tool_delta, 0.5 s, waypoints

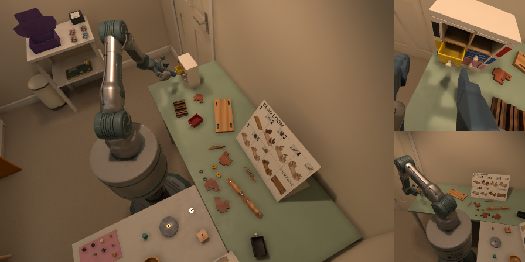R -262 1048 1197, 62 73 30, 43 0 -90, 90. Base. Camera 1164, -8 82 56, 100 10 0

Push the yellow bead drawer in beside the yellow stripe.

R494466518499500499500 B500499500
